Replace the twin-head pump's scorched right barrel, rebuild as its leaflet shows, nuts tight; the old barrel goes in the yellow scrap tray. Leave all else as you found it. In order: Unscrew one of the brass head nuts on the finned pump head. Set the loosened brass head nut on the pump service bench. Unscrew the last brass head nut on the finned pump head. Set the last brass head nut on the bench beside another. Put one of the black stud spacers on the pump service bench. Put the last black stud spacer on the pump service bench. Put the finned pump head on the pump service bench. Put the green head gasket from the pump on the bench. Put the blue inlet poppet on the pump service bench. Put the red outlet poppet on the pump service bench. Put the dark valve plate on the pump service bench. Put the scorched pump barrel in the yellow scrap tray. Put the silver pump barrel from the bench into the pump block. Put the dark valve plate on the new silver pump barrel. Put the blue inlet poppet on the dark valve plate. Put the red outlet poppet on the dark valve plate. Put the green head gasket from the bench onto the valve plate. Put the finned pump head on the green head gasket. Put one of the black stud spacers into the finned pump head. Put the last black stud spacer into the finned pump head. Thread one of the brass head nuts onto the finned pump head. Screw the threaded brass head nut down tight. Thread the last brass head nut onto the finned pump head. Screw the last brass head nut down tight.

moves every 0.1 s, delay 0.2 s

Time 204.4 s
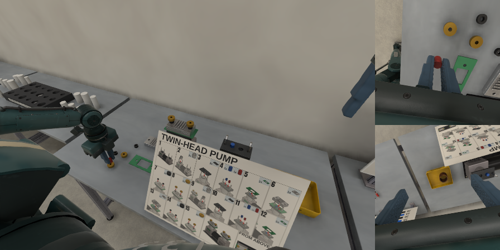C541 R578538289500600499412501548110e617495226 L429627348500600501542499591013e388543293 E529540

L520446505
L531455507
L543464510
L552475512
L556487513
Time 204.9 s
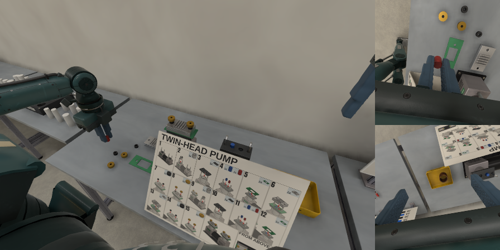C541 R578538289500600499412501548110e617496226 L439598350500600500542500591013e390542296 E529540

L558495513
L558499512e536492539
L559500511e538490536
L559500509
L559500506
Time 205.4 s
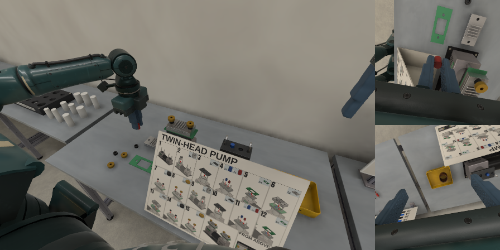C541 R578538289501600499412501548110e617495226 L465593356500600500542501591013e404539314 E529540

L558500502
L559500499
L559500497e549496520
L559500494e550493516
L558500491
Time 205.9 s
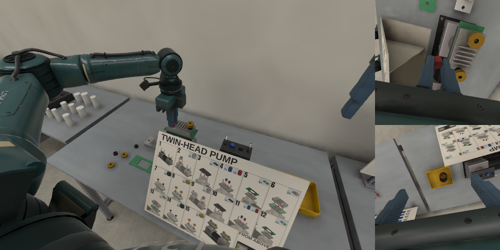C541 R578538289501600499412501548110e617496226 L496593358500600499542501591013e427537329 E529540

L557500489
L557500487
L558500486
L557500485501500500500e554499498
L553500486e550497494
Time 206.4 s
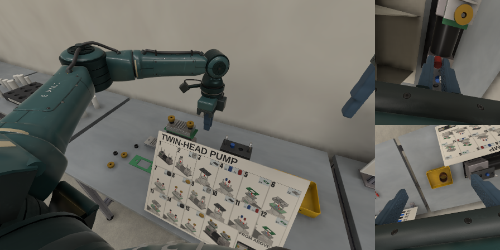C541 R578538289501600499412501548110e617495226 L526592354500600499542501591013e454535335 E529540

L549500488
L537504491
L521509494
L508510498
L502505500
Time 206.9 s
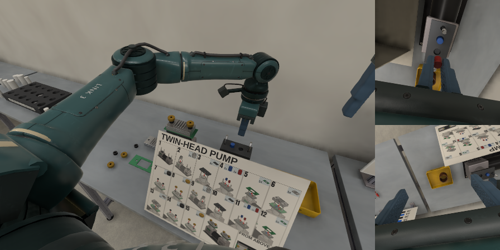C541 R578538289500600499412501548110e616495226 L552593347499600500542501591013e480535332 E529540

hold
hold
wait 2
L499500500
hold
hold
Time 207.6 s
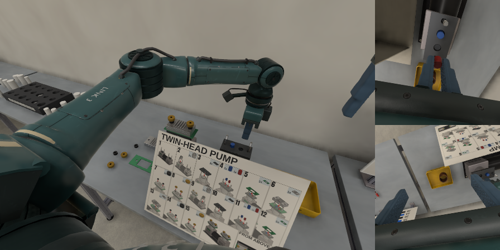C541 R578538289500600499412501548110e617495226 L555595346500600500542500591013e482537332 E529540

hold
L500508500
L499517500
L499526499
L500528500
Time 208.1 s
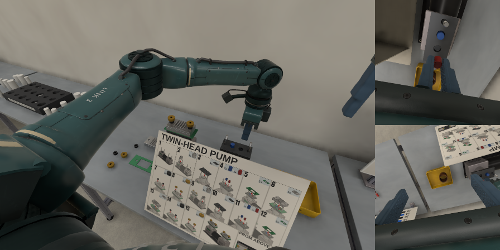C541 R578538289500600499412501548110e617495226 L555597346500600500542500591013e482537332 E529540

L500525500
L500518500
L500513500
L500510499e500502499
Re500498499 L500506500e500499500
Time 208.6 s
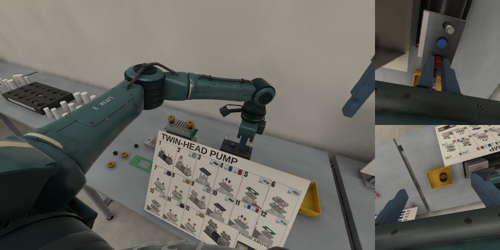C541 R578538289500600499412501548110e617495226 L554609346500600500542500591013e482544332 E529540

hold
L499502500500500500500
hold
L500502500500500500515
hold
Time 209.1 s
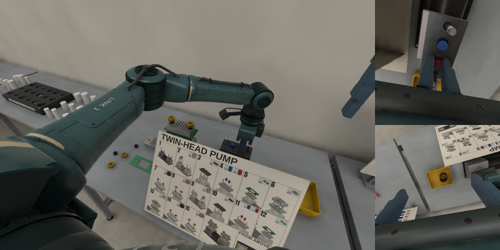C541 R578538289500600499412501548110e617495226 L554611346500600500542500591013e482544332 E529540

hold
hold
L499498500
L500491500
L500480500
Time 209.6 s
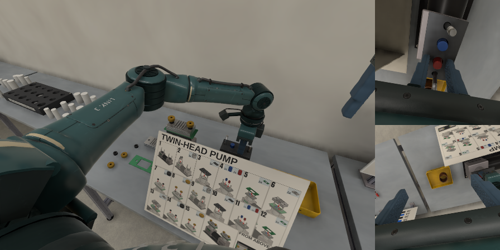C541 R578538289500600499412501548110e617495226 L554612346500600500542500591028e482545332 E529540

L499466501
L496456502500500500540
L487461506500500500540
L476473511500500500540e477483505
L463486518499500500535
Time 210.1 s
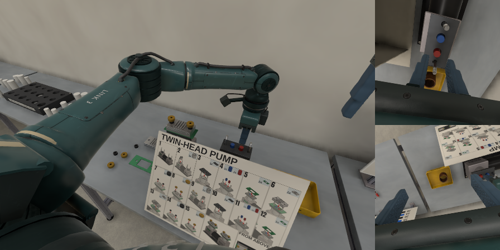C541 R578538289500600499412501548110e617495226 L553597347500600500542500591035e480539332 E529540

L452495522
L446500524
L446501522500500501500
L445500520e455499499
L444500517e452496495
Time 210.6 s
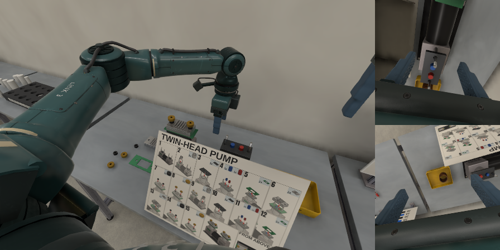C541 R578538289500600499412501548110e617495225 L531591357501600500542500591074e462535335 E529540

L443500513
L442500510
L442499506
L442500502
L442501497
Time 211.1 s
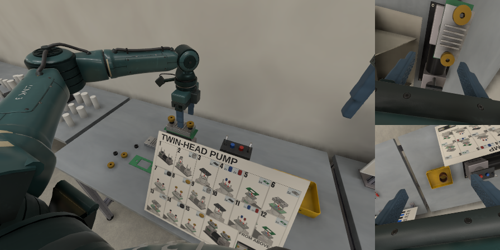C541 R578538289500600499412501548110e617495226 L501592364500600500542500591074e436535332 E529540

L442503493
L444509491
L447518491
L455532492
L464543494
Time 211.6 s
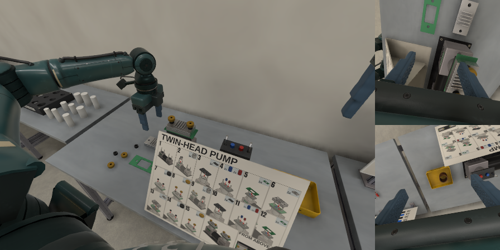C541 R578538289500600499412501548110e617495226 L471594362500600501542499591074e412538320 E529540

L476551496
L485556497e498507499
L493558498
L498557499
L499558499
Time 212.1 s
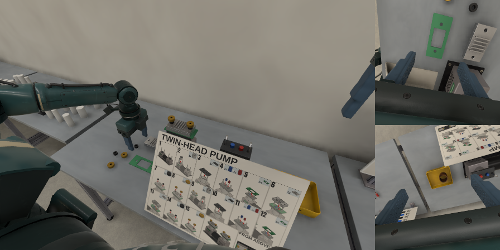C541 R578538289500600499412501548110e617495226 L457619359500600500542500591074e402543312 E529540

L500554500
L500541500
L500527500
L500513500
hold
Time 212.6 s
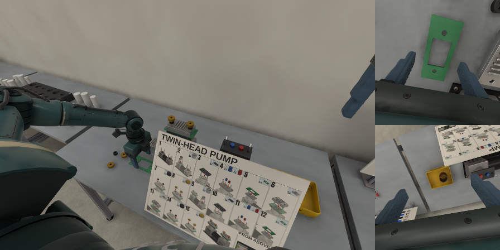C541 R578538289500600499412501548110e617495225 L457645359500600500542500591074e409550317 E529540

hold
hold
L500505501e504500503
L499510502e505500504
L499513502
L500512501
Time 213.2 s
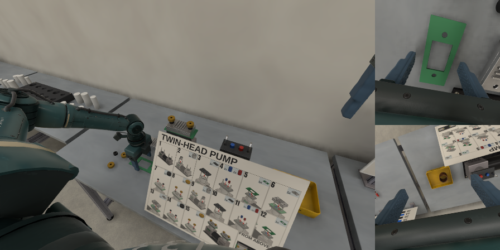C541 R578538289500600499412501548110e617495226 L457649359500600500542500591074e410552318 E529540

hold
L500502500
hold
hold
L500500500500500500473
hold
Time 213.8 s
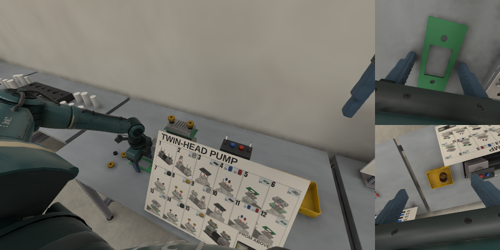C541 R578538289500600499412501548110e616495226 L457652360500600500542500591074e412552320 E529540

hold
hold
hold
hold
L500496500
L500489500500500500490
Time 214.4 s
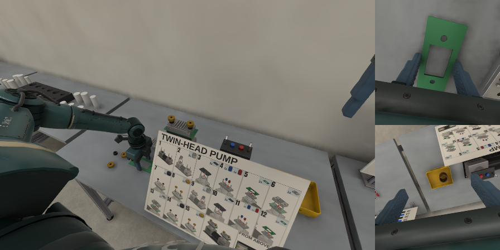C541 R578538289500600499412501548110e616495226 L457652360500600500542500591055e412552320 E529540

L500476501
L500461501
L501450500
L501445500
L501444501499500500500
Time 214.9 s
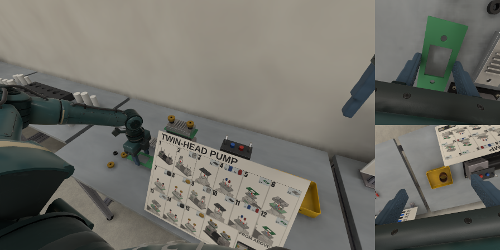C541 R578538289500600499412501548110e617495226 L456640360500600501542500591055e409549317 E529540

L501444501
L504444501
L508446501e497489498
L516448501e505488504
L526453501e513488512
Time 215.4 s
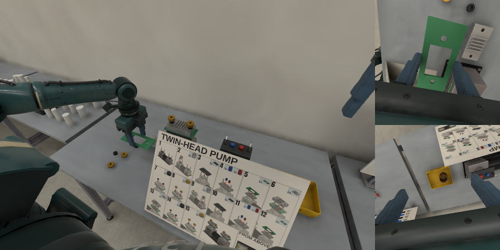C541 R578538289500600499412501548110e617495226 L458611360500600500542500591055e402543312 E529540

L537462502e521489519
L546472502e529489524
L552484501
L555493501
L556499500
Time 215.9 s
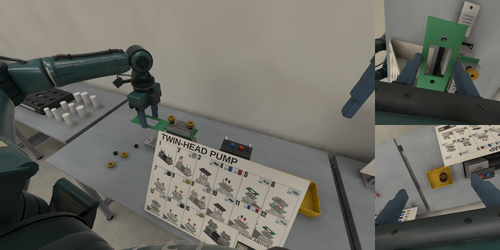C541 R578538289500600499412501548110e617495226 L475591360500600500542500591055e410537319 E529540

L557501498
L556501495e545496518
L556500493e547493515
L555499491
L555500489
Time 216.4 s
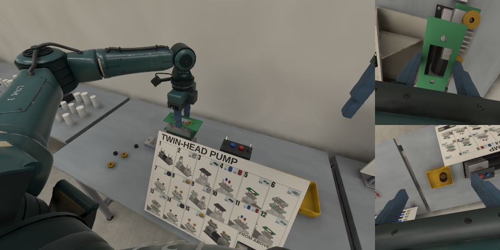C541 R578538289501600499412501548110e617495226 L504590359500600499542501591055e433535331 E529540

L555500488
L554500487
L554500485e549498499
L552500485
L545504487
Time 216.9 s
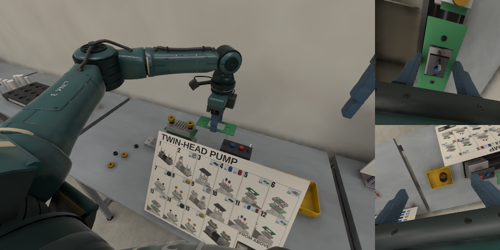C541 R578538289501600499412501548110e617495226 L533590353500600499542501591055e458534335 E529540

L533511490501500499500
L519517495
L507519498
L502515499
L500508500
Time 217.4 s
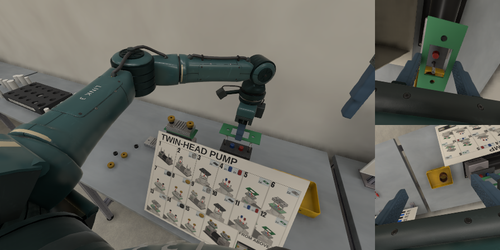C541 R578538289500600499412501548110e617495226 L551595348500600500542500591055e477536333 E529540

hold
hold
L500504500
L500509500
L500511500
L500511500
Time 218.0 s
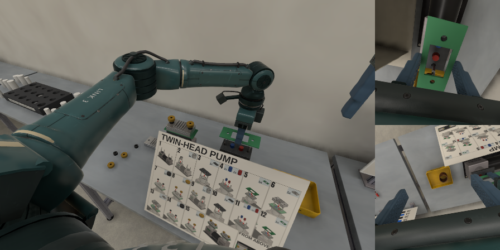C541 R578538289500600499412501548110e617495226 L551598348500600500542500591055e478539333 E529540

L500515500e502505500
L500520500e502505500
L500521500e502507500
Re500504500 L500519499e502510499
L500514499
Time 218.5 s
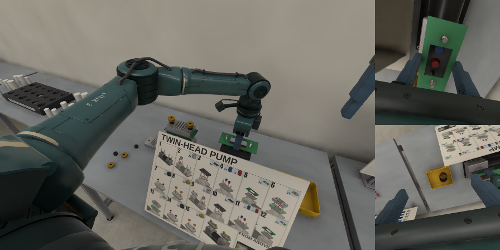C541 R578538289500600499412501548110e617495226 L551606348500600500542500591055e478542333 E529540

L500510499
hold
L501504500
hold
hold
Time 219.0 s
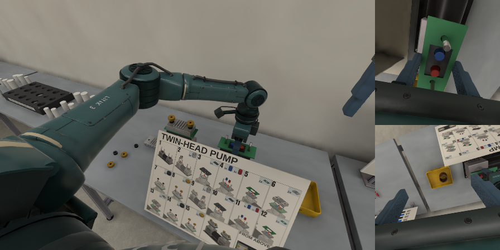C541 R578537289500600499412501548110e617495226 L551611348500600500542500591055e479544333 E529540

L500504500500500500514
hold
hold
hold
L500498500
L500491500
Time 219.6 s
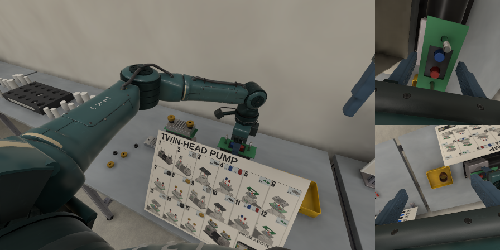C541 R578537289500600499412501548110e617495226 L551612348500600500542500591069e479544333 E529540

L500481500
L500465501
L498455502500500500505
L489458505
L478470510e481482504
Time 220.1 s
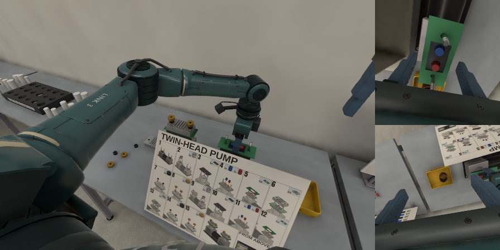C541 R578537289500600499412501548110e617495226 L551604348500600500542500591069e478541333 E529540

L465484517
L454494522
L448500524
L447500525
L447500525e457499498
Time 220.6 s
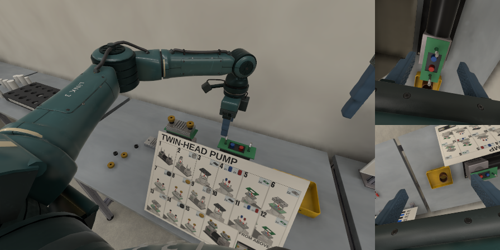C541 R578538289500600499412501548110e617496226 L537592355500600500542500591074e465535335 E529540

L447501525e460499496
L447500525e462499494
L447500525
L447500525
L447501525
